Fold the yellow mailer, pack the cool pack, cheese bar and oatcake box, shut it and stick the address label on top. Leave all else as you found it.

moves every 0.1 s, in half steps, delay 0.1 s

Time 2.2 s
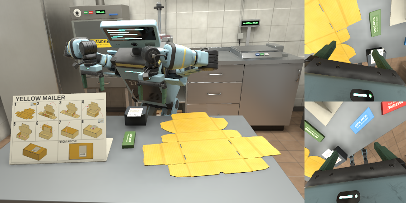C521 R416588529500600500412500548110e373544593 L495592486500600500412500547110e565551515

hold
R500494500e495518492 L498494501e495526489
R501480502e492538481 L498480501e488556474
R500468500e496538476 L502468499e480566473
R499468498e503528479 L502468499e477552479
R500480500e505526482 L502482499e483526489
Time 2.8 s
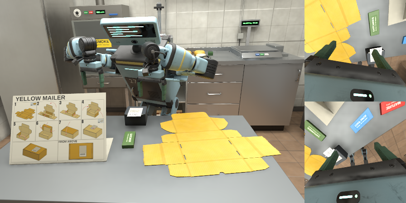C521 R416582529500600500412500548110e373551589 L495586486500600500412500547110e561562510

R500496500e502526489 L500496500
R500502500e501516494
hold
hold
hold
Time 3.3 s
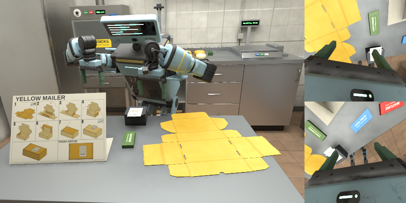C521 R416581529500600500412500548110e373555587 L495585486500600500412500547110e560564510

hold
L499500498
L496500498497502499500
L494500494494504499500
L491498494492504498500
L490498492489504498500
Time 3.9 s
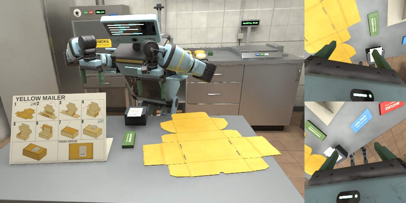C521 R416581529500600500412500548110e373555587 L494585485501600496413503549110e559563509

L486498490485506495500
L484498487482508495500
L481496486481510496500e487486499
L480494484478510495500e490486499
L476490482473512496500e487486499
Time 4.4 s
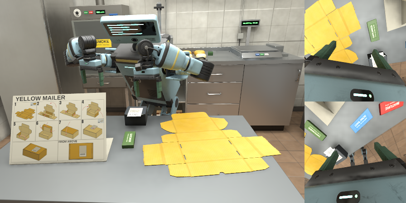C521 R416581529500600500412500548110e373555587 L490584481504598479417515554110e556561509

L472488480472514494500e482486498
L470484479468516492500e480482499
L465480480466518491500e478478500
L464476481464518492500e478480500
L460468483461520492500e479476501
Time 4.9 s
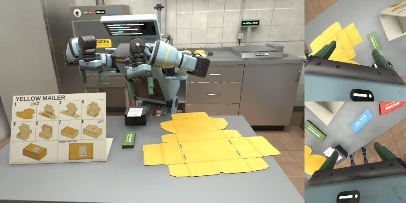C521 R416581529500600500412500548110e373555587 L481580476506587451428538558110e551556509

L457464485459522488500e477478501
L452460486456526488500e478476503
L449454488455528489500e479474504
L450454490454528487500e483478504
L449450491451532487500e489478505
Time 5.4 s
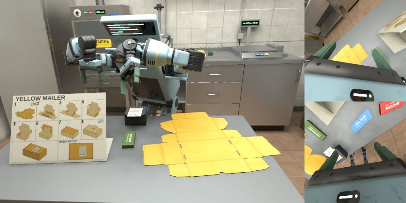C521 R416581529500600500412500548110e373555587 L469569472498560420447568552110e544549509

L451450491450534485500e497476507
L456454491451536484500e509482506
L462456489452540481500
L467464490451542477500
L473472496449544473500e542504506
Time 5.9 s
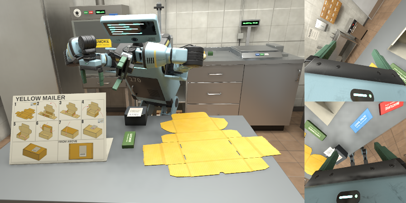C521 R416581529500600500412500548110e373555587 L457557470474522406476593528110e547546511

L476480504450544471500e550504508
L478488514449544466500
L479498526448544465500
L476508537449544466500
L476514547448542467500
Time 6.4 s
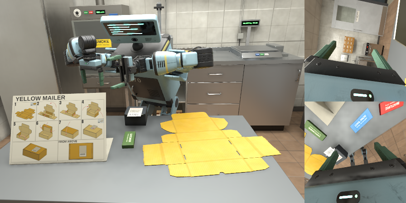C521 R416581529500600500412500548110e373555587 L451554475439493421510598484110e560549513

L476516554447538470500
L480512561446536473500
L488504563444532477500
L502490561440528482500e542534509
L514474558436522487500e541538512
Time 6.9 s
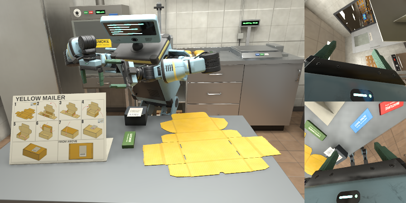C521 R416581529500600500412500548110e373555587 L447556491415478452519572433110e569556514

L528456554431514493500e549536516
L538446551426508496500e552532521
L548444548423500495500e555532526
L556448545420494495500e556532531
L556458542416490492500e555528533
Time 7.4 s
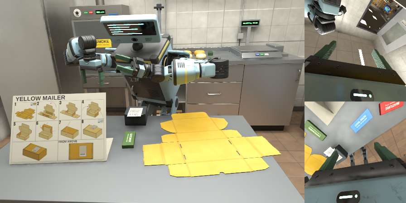C521 R416581529500600500412500548110e373555587 L457544505411461478519511402110e583565521

Re500498500 L554470539414484489500e553524537
L548488533411480481500e551518538
Re498502501 L536508522408476469500e544514538
L518530505413474459500
L498548487431478452500
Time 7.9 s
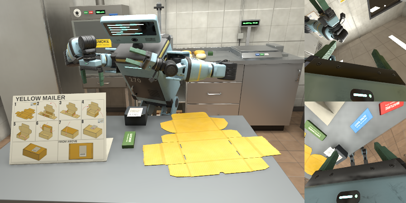C521 R416581529500600500412500548110e373555587 L468543511404472491527431432110e595569530

L487558477448484450500
L485562474459490448500
L489562476464494449500
L497562478467498450500
L506560480469500449500
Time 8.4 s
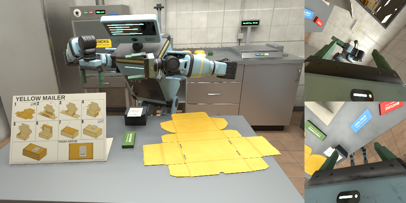C521 R416581529500600500412500548110e373555587 L466559505402514486491406468110e593567528

L511556481470502450500e487482492
L517552482473506451500
L523548485474508453500
L531544485475510454500
L533540485477512453500
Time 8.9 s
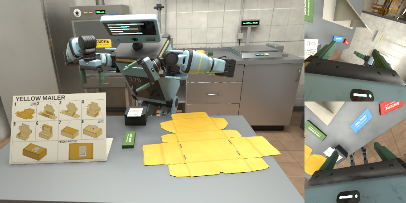C521 R416581529500600500412500548110e373554587 L471573500416551483449414494110e590564526

L536534489479512454500
L538530489482514457500
L542526492484514460500
L543522493487514461500e491480497
L543516496488516463500
